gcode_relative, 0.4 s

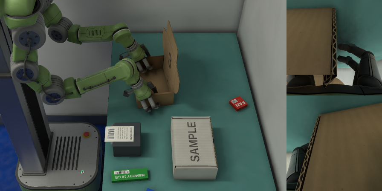R 532 -127 8, 51 -1 -86, 2 100 0, 15, tips 19 -18 129, 18 13 126, -18 12 129, -18 -16 129. L 507 109 22, 51 5 -86, -8 100 1, 18, tips 18 16 130, 18 -18 132, -18 -16 131, -18 16 131. Base. Camera 466 -1309 1355, 1 68 -74, 100 -1 0

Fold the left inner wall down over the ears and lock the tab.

T1 G91 G1 X0.0 Y0.3 Z0.1 A0.0 B0.0 C0.0 S20.0
T1 M100 (thumb) 0.0 -0.7 1.2
T1 M100 (index) 0.0 -0.5 1.2
T2 G91 G1 X-4.2 Y-0.7 Z0.6 A1.8 B-0.1 C1.2 S12.9
T2 M100 (thumb) 0.0 -1.0 0.0
T2 M100 (index) 0.0 1.4 -0.1
T2 M100 (middle) 0.0 1.0 0.4
T2 M100 (ring) 0.0 -2.2 -0.3
